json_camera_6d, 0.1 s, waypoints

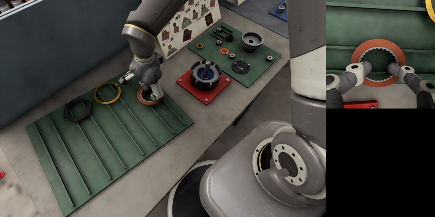R -54 -69 760, 2 50 87, -61 -68 41, 29, tips 0 -29 174, 30 116 165, 0 23 176, -30 125 157. Base. Camera 670, -2 -50 -86
{"arm": {"position": [-0.054, -0.069, 0.760], "rotation": [-0.795, 0.533, -0.291, -0.607, -0.683, 0.406], "gripper": 0.029, "thumb": [0.000, -0.029, 0.174], "index": [0.030, 0.116, 0.165], "middle": [0.000, 0.023, 0.176], "ring": [-0.030, 0.125, 0.157]}, "base": [0.000, 0.000, 0.000]}

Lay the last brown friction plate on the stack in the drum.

{"arm": {"position": [-0.054, -0.069, 0.760], "rotation": [-0.787, 0.541, -0.297, -0.617, -0.674, 0.406], "gripper": 0.087, "thumb": [0.000, -0.051, 0.178], "index": [0.030, 0.123, 0.158], "middle": [0.000, 0.060, 0.181], "ring": [-0.030, 0.125, 0.156]}, "base": [0.001, 0.000, 0.000]}
